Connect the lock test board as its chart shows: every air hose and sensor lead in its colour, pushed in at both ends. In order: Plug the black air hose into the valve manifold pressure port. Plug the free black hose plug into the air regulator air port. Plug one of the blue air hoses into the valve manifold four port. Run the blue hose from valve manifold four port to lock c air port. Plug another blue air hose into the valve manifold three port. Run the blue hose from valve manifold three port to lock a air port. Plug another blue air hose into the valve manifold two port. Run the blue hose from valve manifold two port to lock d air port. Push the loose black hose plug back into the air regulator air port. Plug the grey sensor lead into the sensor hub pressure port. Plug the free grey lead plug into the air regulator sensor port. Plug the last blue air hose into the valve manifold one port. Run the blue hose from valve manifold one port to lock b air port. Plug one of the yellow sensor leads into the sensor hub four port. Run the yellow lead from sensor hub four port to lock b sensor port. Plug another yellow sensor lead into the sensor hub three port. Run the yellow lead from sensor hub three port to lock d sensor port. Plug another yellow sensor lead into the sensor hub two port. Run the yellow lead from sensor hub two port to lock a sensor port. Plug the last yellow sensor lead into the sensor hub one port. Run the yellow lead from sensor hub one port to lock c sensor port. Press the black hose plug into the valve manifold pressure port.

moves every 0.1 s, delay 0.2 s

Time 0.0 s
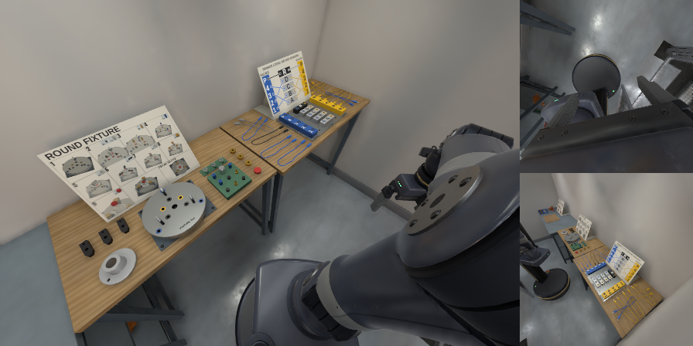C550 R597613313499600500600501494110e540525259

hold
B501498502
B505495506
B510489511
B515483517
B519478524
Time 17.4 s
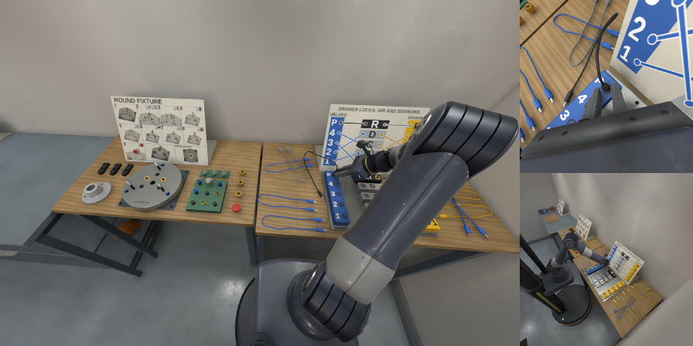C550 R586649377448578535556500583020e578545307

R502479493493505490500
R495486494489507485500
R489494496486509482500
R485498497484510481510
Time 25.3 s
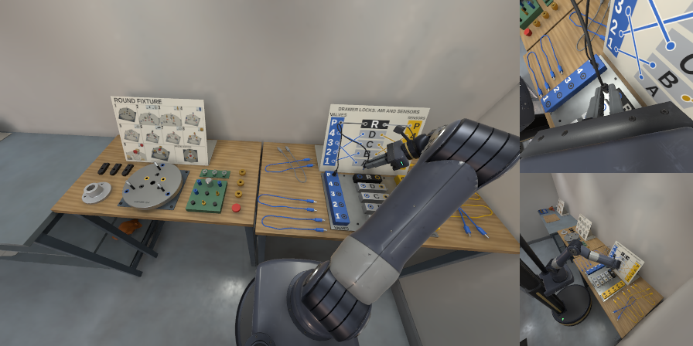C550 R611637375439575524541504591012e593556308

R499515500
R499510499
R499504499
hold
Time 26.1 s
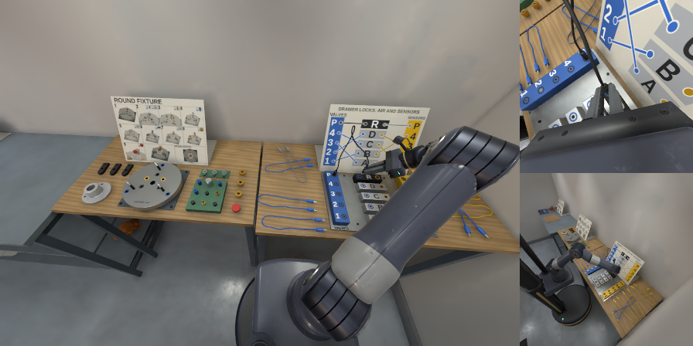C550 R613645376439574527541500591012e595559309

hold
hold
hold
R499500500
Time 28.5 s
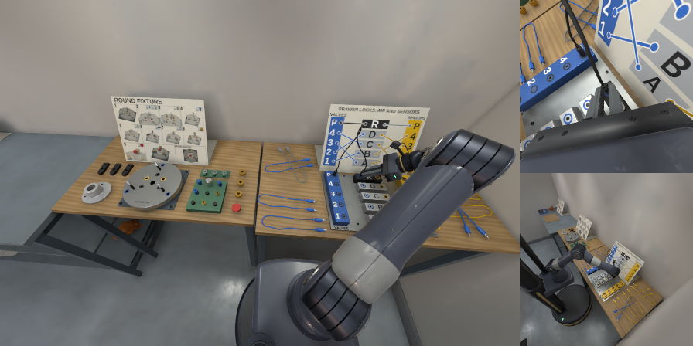C550 R613651376438573528541500591012e597562311

R499512499
R499507499
R499504499
R499500499
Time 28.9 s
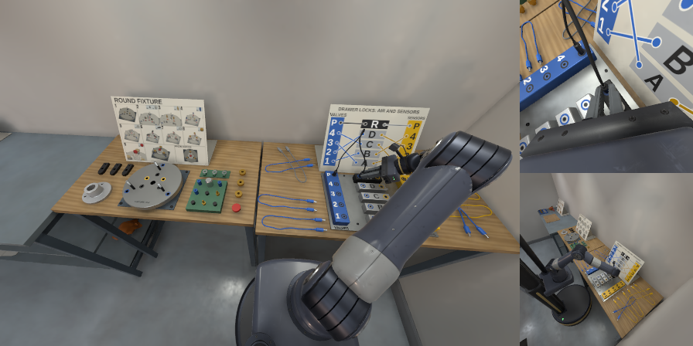C550 R613652376437572528541500591012e598563311

R499499499
hold
hold
R499499499500500500510
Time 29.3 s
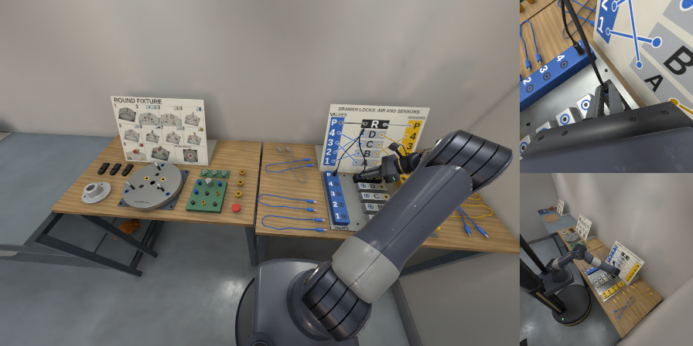C550 R612652376438573528541500591012e597562311

R500499499500500500508
hold
hold
R500497499
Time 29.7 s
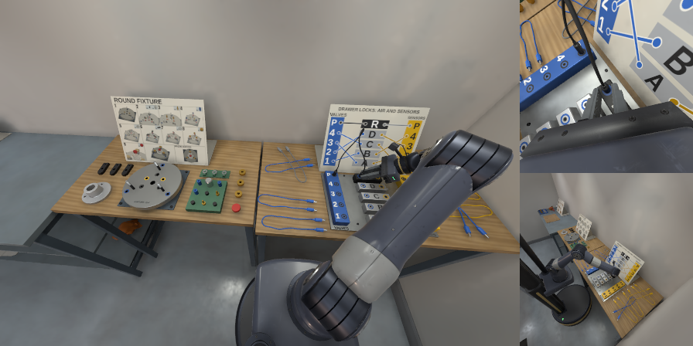C550 R612652376438573528541500591020e597562311

R502492498
R506483496
R509473495499500499500
R508467495498500496500
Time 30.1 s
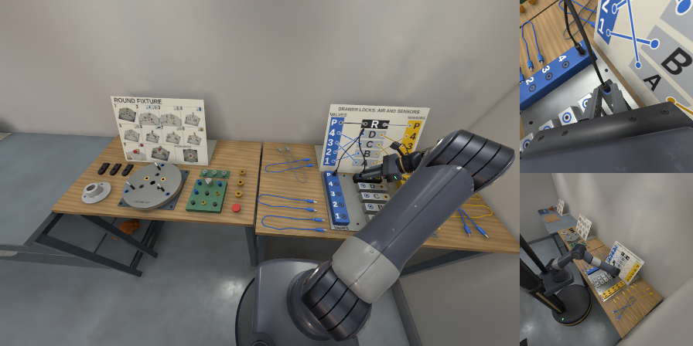C550 R614649375438573528541500591020e597561310

R504466495497499492500
R500467496495499489500
R496469497493499486500
R494470497493499484510
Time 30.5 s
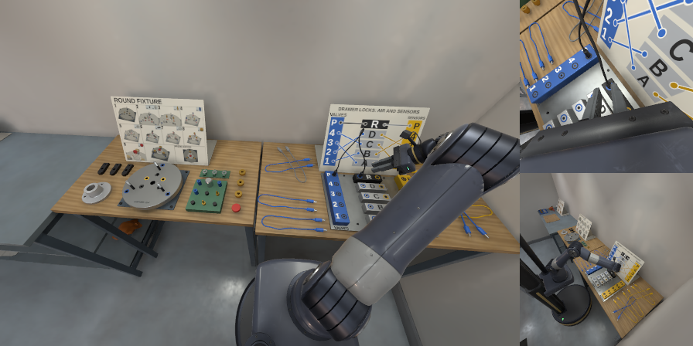C550 R616635373446581524540500592020e591553306

R492468497493498483500
R490466496493498483500
R486463496493498483500
R483464494493498483500
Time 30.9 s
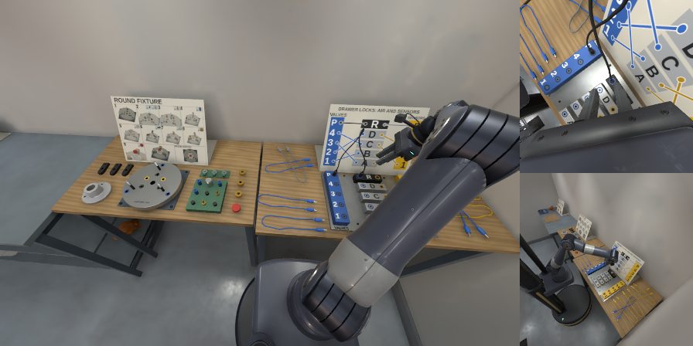C550 R612619372471595512538500592030e579543302

R480465493493498483500
R476468492493498483500
R471472491493497482500
R465477489493496481500
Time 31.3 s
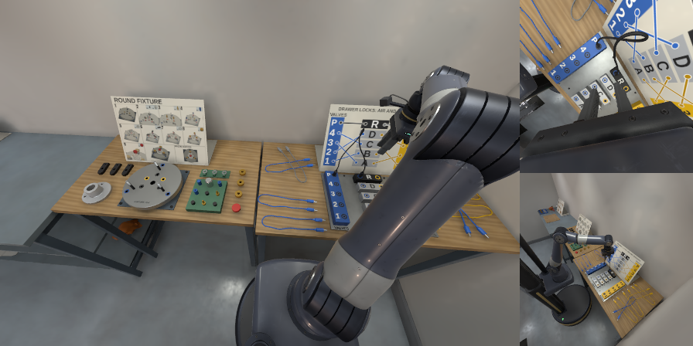C550 R603604369497600502535500594030e564534296

R460482487493496481500
R457488486493496481500
R453493486493496481500
R453498486494497482500
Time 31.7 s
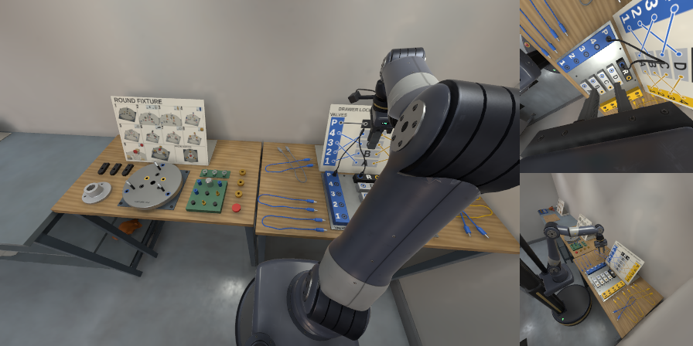C550 R587598364523597493530500595030e551529287

R453502486495497482500
R453506485495496482500
R454511485495495483500
R456517486495496483500
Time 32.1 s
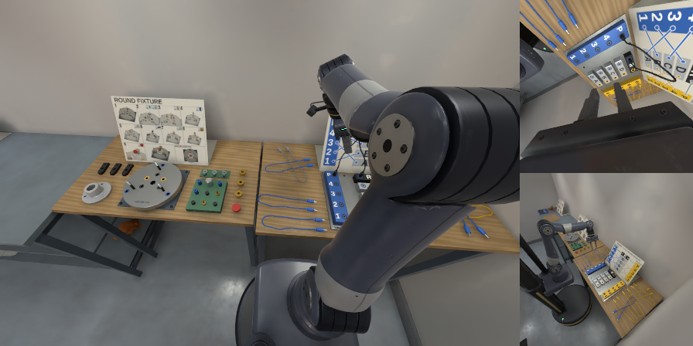C550 R567599357550586488525499597030e542527282

R458522487495496483500
R464529489496496484500
R473536491497496486500
R483543494498498491500
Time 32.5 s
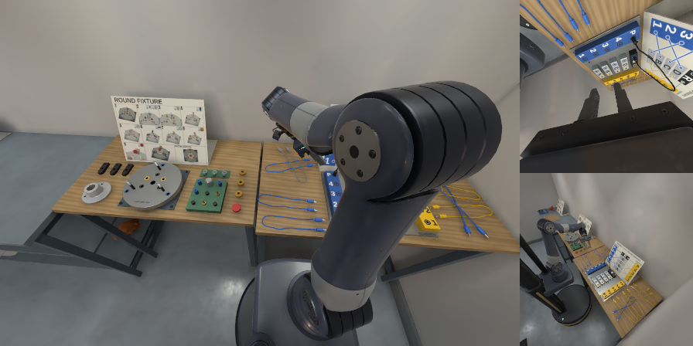C550 R549608351571569487518500598030e534529288

R492548497499499496500
R497551498
R500550499
R501546499
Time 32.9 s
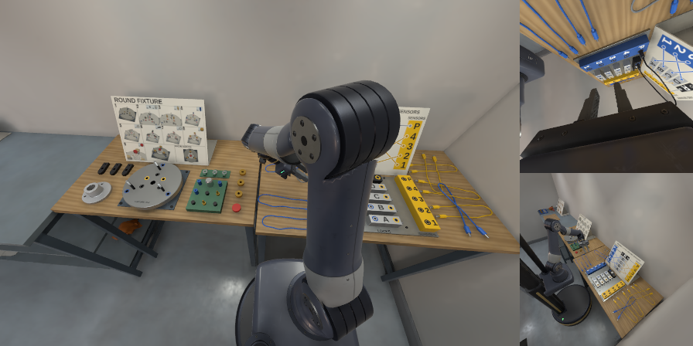C550 R544629350578561488516500599030e525535301

R501542499
R500532499
R500522499
R501512499
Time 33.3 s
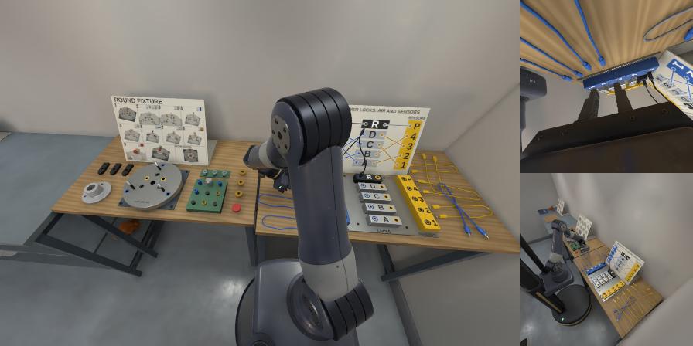C550 R544647349578561487516500599030e520543311

R501504500
R501500500
hold
hold
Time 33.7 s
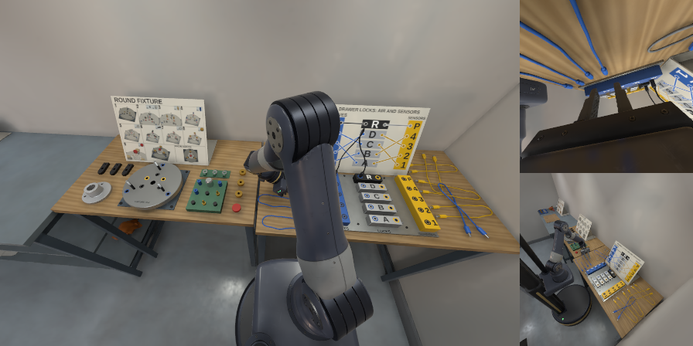C550 R544650350578562488516500599030e519544313

hold
hold
R501500499
R502500499
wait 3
R505503499500500500496
R510507498
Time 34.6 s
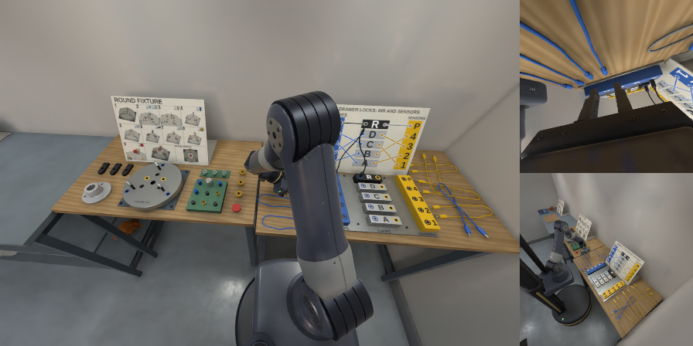C550 R544650350578562488516500599030e520544313

R516511497
R520515496
R519517496
R515516497
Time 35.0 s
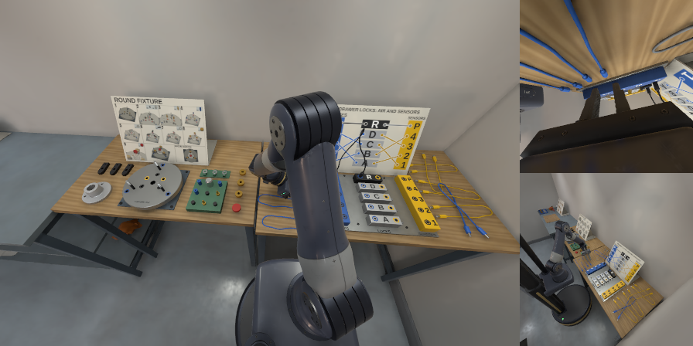C550 R550655349578561487516500599026e522546316

R510514498
R506512498
R504509498
R503505499
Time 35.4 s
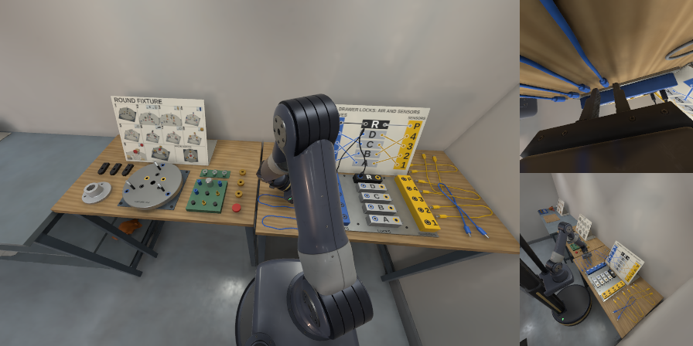C550 R555662348578561487516500599026e522549320

R502502499
hold
hold
R500499500500499500474
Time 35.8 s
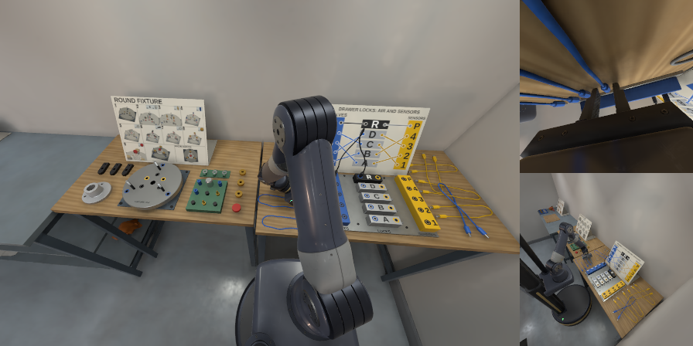C550 R556663348578561487516500599026e523550321

hold
hold
hold
hold
hold
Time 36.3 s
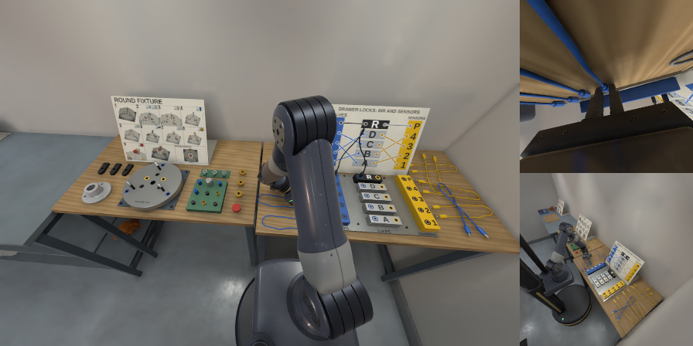C550 R555663348578561488515500599012e522550321

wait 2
R501496499
R501490499
R501482499500501501500
R501476499500501502500
R502472500501502503500
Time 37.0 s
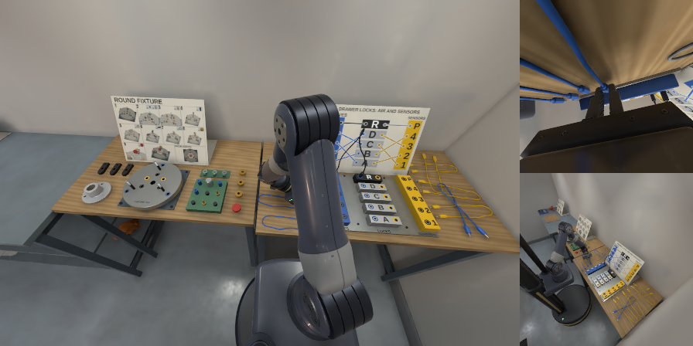C550 R556659348578562488516500599012e524547318

R503469500501502504500
R504468501501502506500
R504468501501503507500
R505467502502504508500
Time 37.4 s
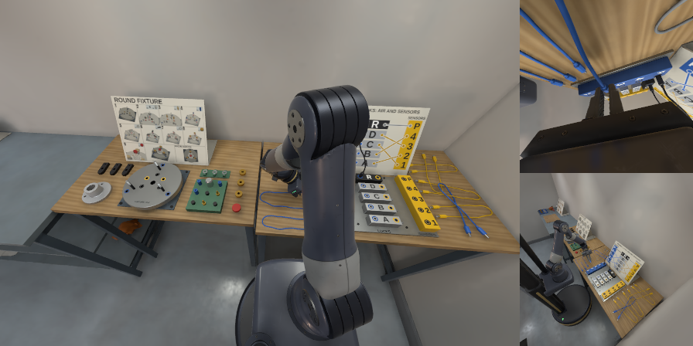C550 R556646348573567487518500598012e529538308

R506466502502504509500
R508464502503505512500
R509464504504506514500
R512465506505507516500
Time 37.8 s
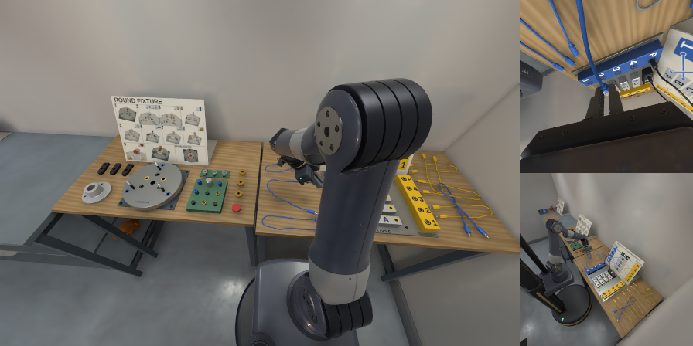C550 R558631350561578485524500597012e536531295

R515468507506508519500
R519476509508509522500
R521483510510510524500
R522491511511511524500
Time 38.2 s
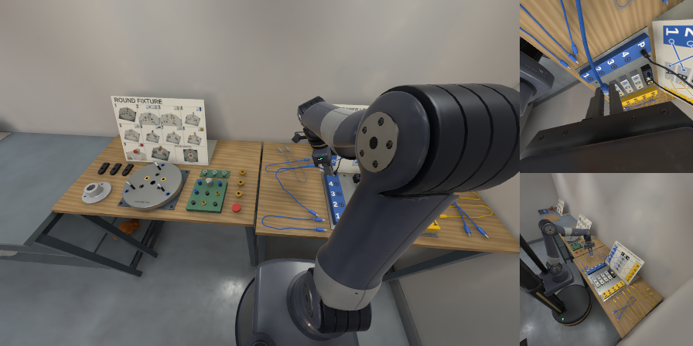C550 R565618353534593487536500593012e544527284

R522497511513511524500
R521504511513510523500
R521509511514510523500
R520517511515511523500
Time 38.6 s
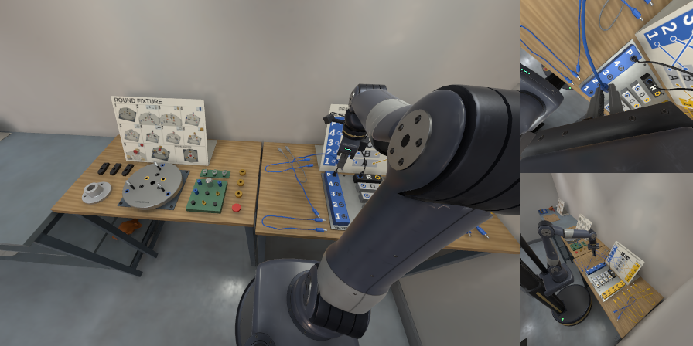C550 R574616358497600502550500586012e550527282

R518523509516511522500
R515528508516510520500
R511531506515509517500
R508534504512507514500
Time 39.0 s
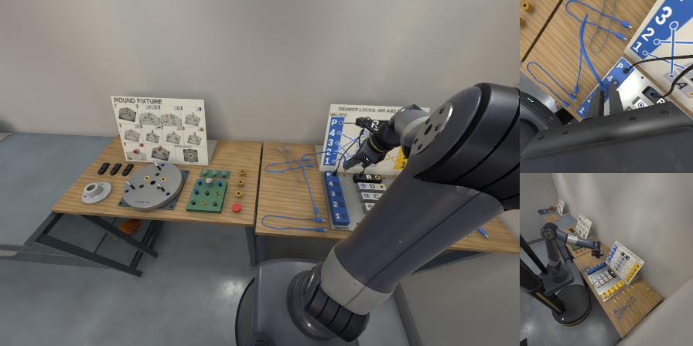C550 R582625363467590527563500578012e560530287

R505532502509505509500
R501529501505503505500
R499525500
R499518500
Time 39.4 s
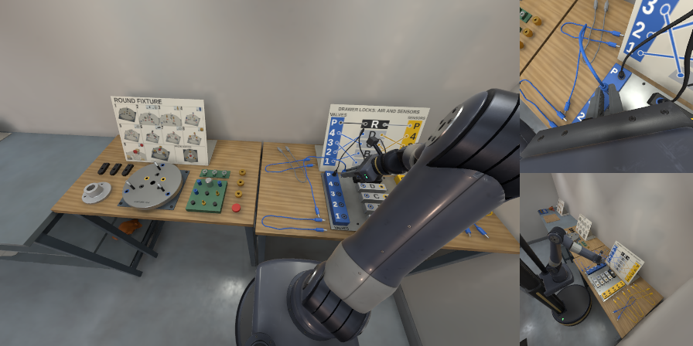C550 R584641365456579542569500572012e570535293

R499510500
R499505499
hold
hold
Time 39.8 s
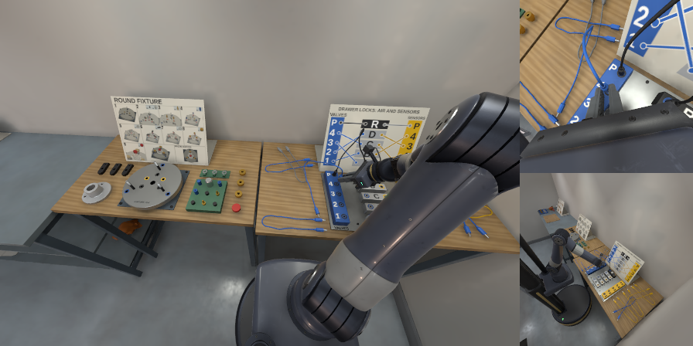C550 R584645365456579542569500572012e572537296

R500499500
hold
hold
hold
hold
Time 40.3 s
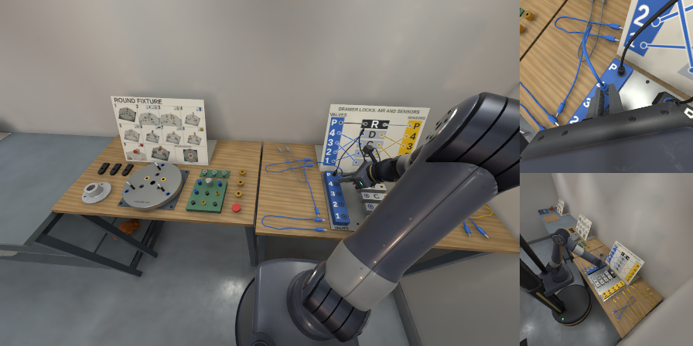C550 R584645365456579542569500572012e572537296

hold
R499500500
hold
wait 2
R500501499501500501500
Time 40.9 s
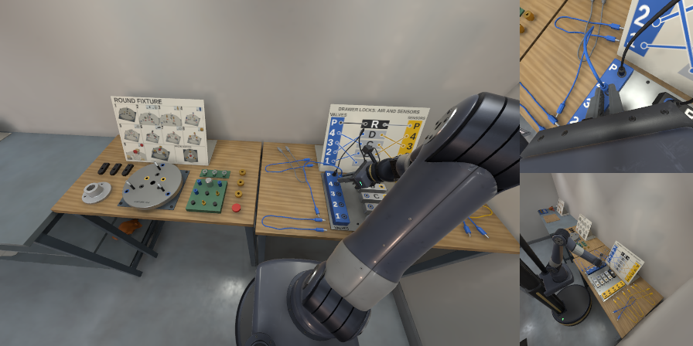C550 R584645365456579542569500572012e572537296

R499504499
R499506499501500501500
R499507499501500501500
R500508499
R500507500
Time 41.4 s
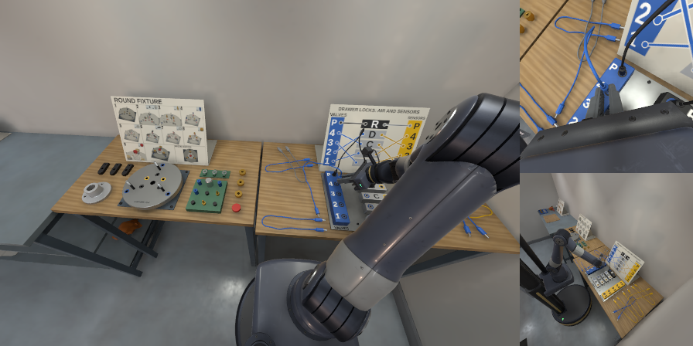C550 R584647365455578543569500572012e574538297

R500505500
R500505499
hold
hold
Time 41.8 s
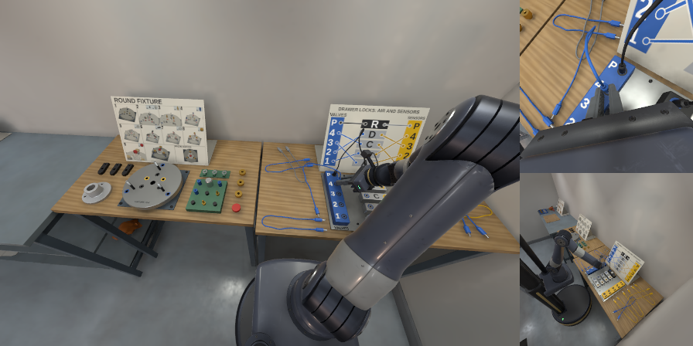C550 R584650365455578544570500572012e575539298

hold
R499506499
R499510499
R499512499
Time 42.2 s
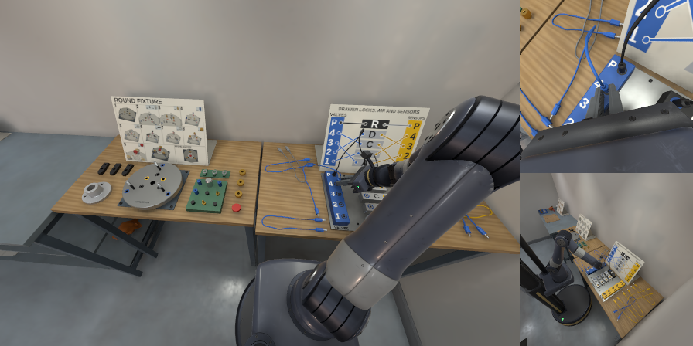C550 R584651365455578544570500572012e576539299

R499513499
R499511499
hold
R499505499
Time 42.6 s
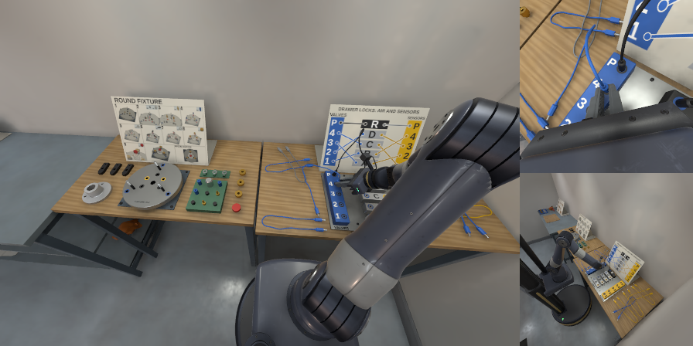C550 R584653365454577545570500572012e577541300

R499501499
hold
R499500499
hold
hold
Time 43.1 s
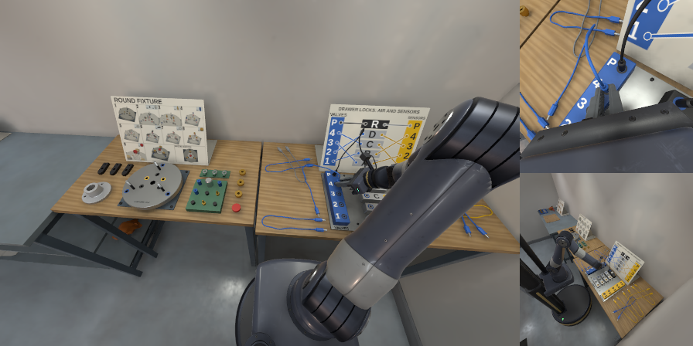C550 R584653365455578544570500572012e576540299

R499500498499500500510
R499500498499500500508
hold
R500500500
R501497499
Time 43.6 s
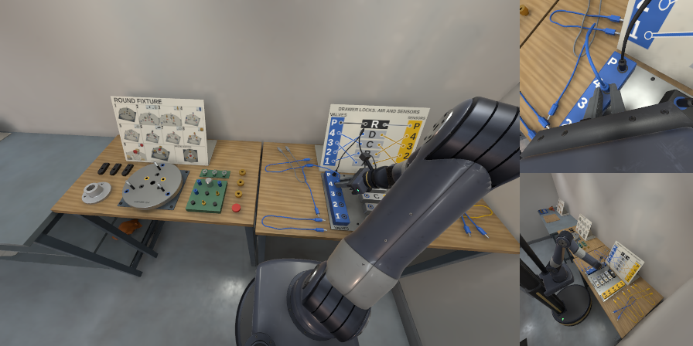C550 R584653364455578543570500572020e576540299

R502491498
R504482495500501501500
R505473493500502502500
R502468493498507504500
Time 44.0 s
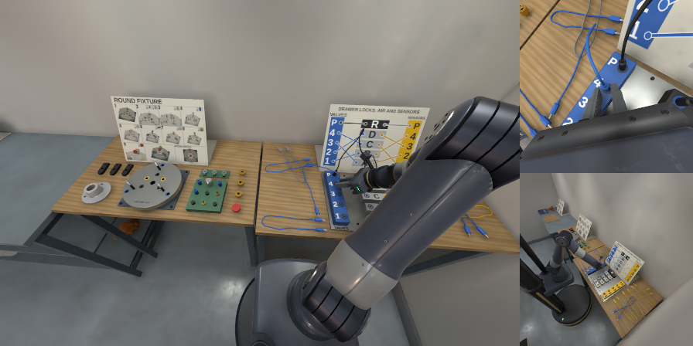C550 R584650364455578543570501572020e575538297

R496467496496515509500
R489470499494522514500
R484474501492528518500
R482479501491531520510
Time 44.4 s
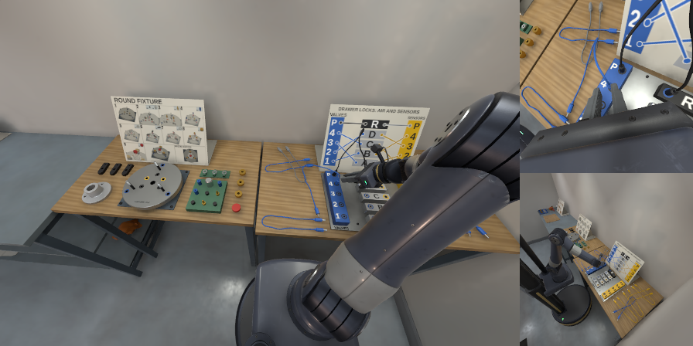C550 R584637362454575547580511559020e568533289

R482483500491532522500
R483487498490532523500
R485490497490532523500
R487493496490532523500
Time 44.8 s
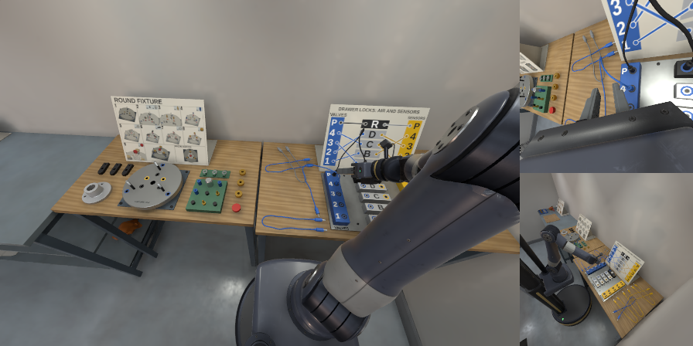C550 R576627362457568559588548509030e560529281

R487495495490531524500
R488496493490531524500
R490498492490530524500
R491499490490530524500
